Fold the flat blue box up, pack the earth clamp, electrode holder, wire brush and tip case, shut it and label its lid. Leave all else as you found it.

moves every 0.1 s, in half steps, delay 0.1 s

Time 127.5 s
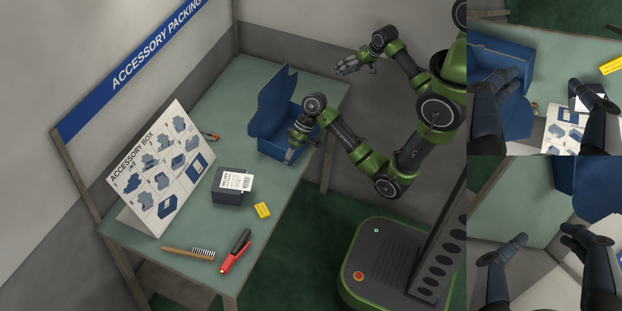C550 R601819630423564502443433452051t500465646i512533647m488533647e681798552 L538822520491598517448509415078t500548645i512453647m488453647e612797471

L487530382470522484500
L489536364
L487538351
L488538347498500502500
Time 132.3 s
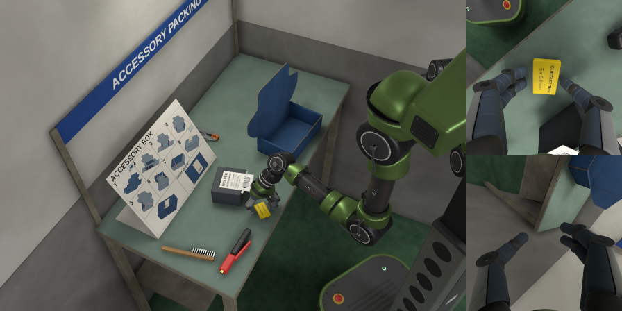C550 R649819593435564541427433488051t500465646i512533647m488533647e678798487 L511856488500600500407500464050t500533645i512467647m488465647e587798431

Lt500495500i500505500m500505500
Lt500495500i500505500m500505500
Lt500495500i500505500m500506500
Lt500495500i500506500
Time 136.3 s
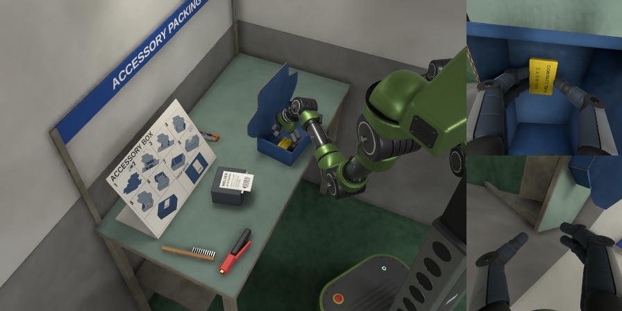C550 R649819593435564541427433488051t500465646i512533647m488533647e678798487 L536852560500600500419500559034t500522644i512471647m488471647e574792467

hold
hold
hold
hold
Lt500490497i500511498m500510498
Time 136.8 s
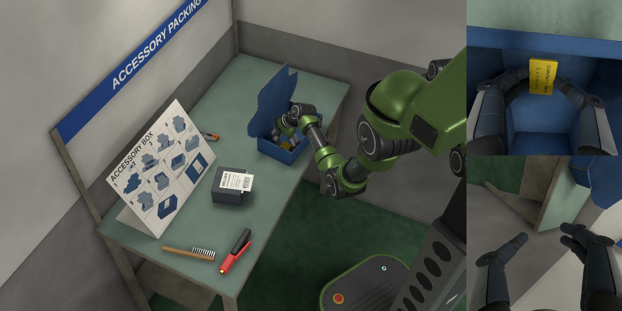C550 R649819593435564541427433488051t500465646i512533647m488533647e678798487 L536855560499600500419499559034t500522644i512471647m488471647e574792466

Lt500500501i500501500m500501500
Lt500501500i500498500m500499500
Lt500502500i500497500m500497500
Lt500503499i500496500m500496500
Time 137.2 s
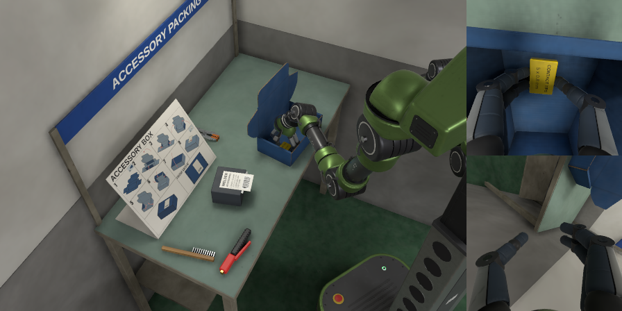C550 R649819593435564541427433488051t500465646i512533647m488533647e678798487 L536855560499600500419499559039t500525645i512469647m488469647e574792466

Lt500510500i500493500m500493500
Lt500510500i500496500m500495500
Li500499500m500499500
hold
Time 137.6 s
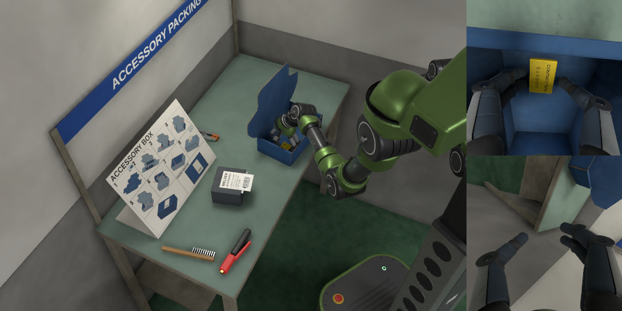C550 R649819593435564541427433488051t500465646i512533647m488533647e678798487 L536855560499600500419499559053t500534645i512464647m488464647e574792466

Lt500502501
L502476500
L507438503
L517400505503496496500
L527380507509490494500
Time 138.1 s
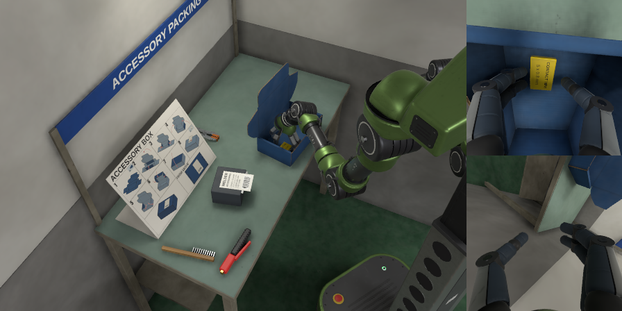C550 R649819593435564541427433488051t500465646i512533647m488533647e678798487 L537849561499600501419499559054t500536646i512465647m488465647e575792467

L528388503519478485500
L521412496531462475500
L502440478539448467500
L477460457540438461500
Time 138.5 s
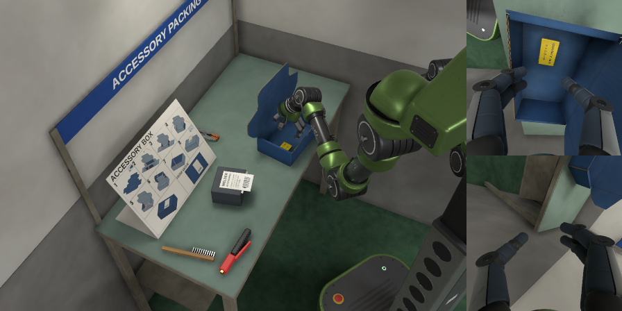C550 R649819594435564541427433488051t500465646i512533647m488533647e678798487 L541831562508599514411501546054t500536646i512465647m488465647e575794463

L458476439536434460500
L448486431534432460500
L444492429530430461500
L444494429528428460500
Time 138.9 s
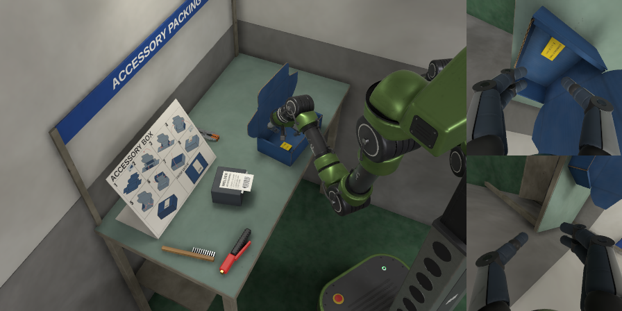C550 R649819593435564541427433488051t500465646i512533647m488533647e678798487 L535827552519589541402517510054t500536646i512465647m488465647e576797450

L444494431526428460500
L444494431526428460500
L444494431525426462500
L444494429525426462500
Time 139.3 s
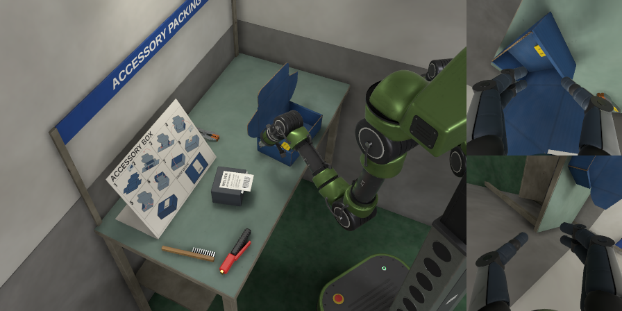C550 R649819593435564541427433488051t500465646i512533647m488533647e678798487 L525825541516576563413541473054t500536646i512465647m488465647e579798440

L446494429525426464500
L446494429525426464500
L446494429525426464500
L446494429525426464500
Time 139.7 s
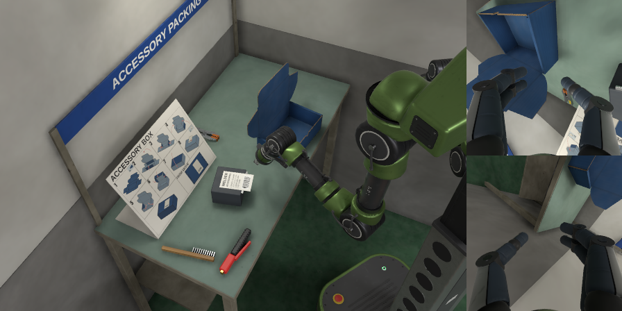C550 R649819593435564541427433488051t500465646i512533647m488533647e678798487 L515824529500563578442564449054t500536646i512465647m488465647e584798434

L444494431523426464500
L444494431523426464500
L444494431525424464500
L444496429525424466500
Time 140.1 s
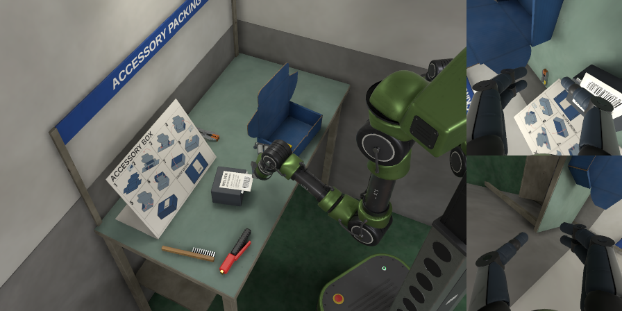C550 R649819593435564541427433488051t500465646i512533647m488533647e678798487 L505823517476553581483580443054t500536646i512465647m488465647e589798431

L444496429525424466500
L442498428523426464500
L442502428523426464500
L440506428523424464500
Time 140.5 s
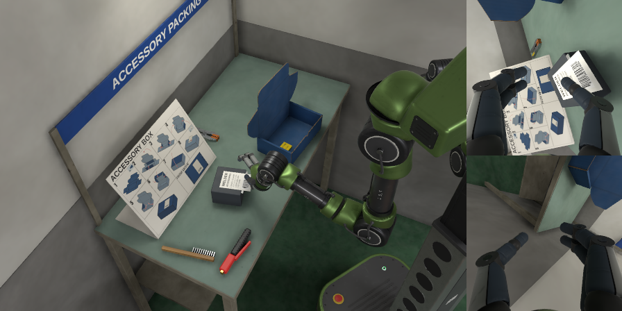C550 R649819593435564541427433488051t500465646i512533647m488533647e678798487 L494822505452549572525587457054t500536646i512465647m488465647e590798431

L438508427523424464500
L438510427523424464500
L438512427521426461500
L436516427521426461500
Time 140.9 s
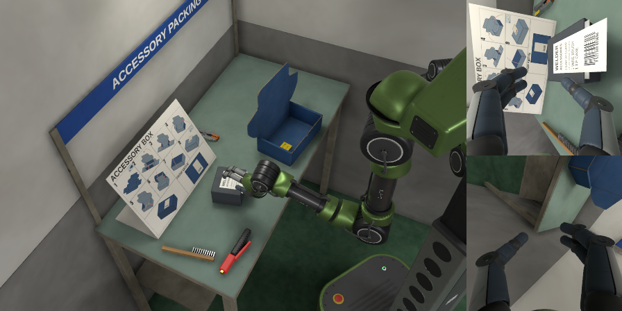C550 R649819593435564541427433488051t500465646i512533647m488533647e678798487 L483824492434553553556582488054t500536646i512465647m488465647e588798433

L436516427520426459500
L434516427520426459500
L435514425520426459500
L433514424520426459500
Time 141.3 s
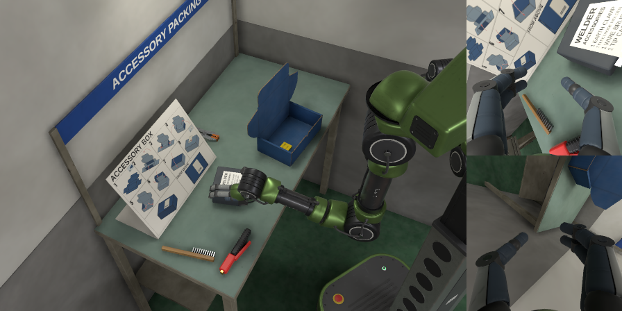C550 R649819593435564541427433488051t500465646i512533647m488533647e678798487 L472827479430565530571565527054t500536646i512465647m488465647e579798436

L433514424518428457500
L433514424517430452500
L432514426517430450500
L432512426516432448500
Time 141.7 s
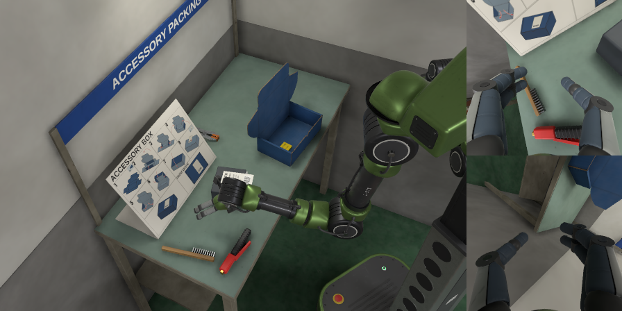C550 R649819593435564541427433488051t500465646i512533647m488533647e678798487 L461831465441580510566541563054t500536646i512465647m488465647e563796437

L434512429514434446500
L436512429513438441500
L439512434510442437500
L442510440509450432500
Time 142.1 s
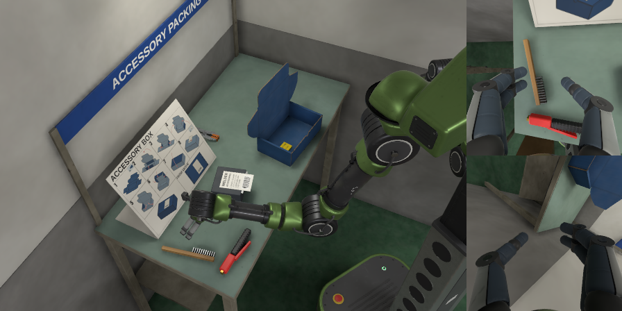C550 R649819593435564541427433488051t500465646i512533647m488533647e678798487 L450834453469595500545515588054t500536646i512465647m488465647e541789435

L455504455505462442500
L477500473503478464500
hold
L505498497
